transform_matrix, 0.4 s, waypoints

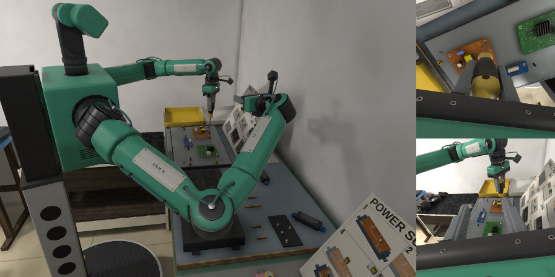R 563 -258 381, 8 99 -14, 100 -8 0, 49. L 652 121 205, -1 -1 -100, -78 -62 1, 33. Base. Camera -14 -1014 684, 45 78 -45, 87 -49 3
right matrix: 0.012 0.996 0.083 0.563 0.139 -0.084 0.987 -0.258 0.990 0.000 -0.140 0.381; gripper: 0.049
left matrix: 0.625 -0.781 -0.007 0.652 -0.781 -0.625 -0.006 0.121 0.001 0.010 -1.000 0.205; gripper: 0.033
base: 0.000 0.000 0.000

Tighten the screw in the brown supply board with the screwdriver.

right matrix: 0.012 0.996 0.083 0.562 0.139 -0.084 0.987 -0.258 0.990 0.000 -0.140 0.381
left matrix: 0.996 0.094 0.000 0.652 0.094 -0.996 -0.009 0.125 -0.001 0.009 -1.000 0.205; gripper: 0.000
